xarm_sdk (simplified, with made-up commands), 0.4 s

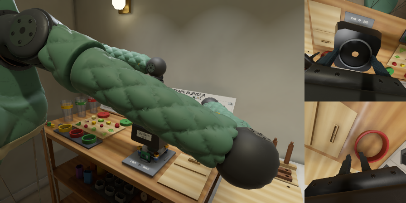R 529 -710 65, 0 0 -100, 90 43 0, 26. L 445 -463 241, 1 0 -100, 30 95 0, 96. Base. Camera -314 -654 524, 93 25 -28, 27 -96 3
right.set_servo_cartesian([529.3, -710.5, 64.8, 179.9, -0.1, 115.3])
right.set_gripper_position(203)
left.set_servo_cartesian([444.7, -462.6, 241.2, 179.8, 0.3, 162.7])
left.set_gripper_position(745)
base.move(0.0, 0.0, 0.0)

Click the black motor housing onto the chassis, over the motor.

right.set_servo_cartesian([530.4, -709.7, 65.1, 179.9, 0.0, 115.3])
left.set_servo_cartesian([445.7, -461.7, 185.7, 179.8, 0.3, 162.6])
left.set_gripper_position(676)
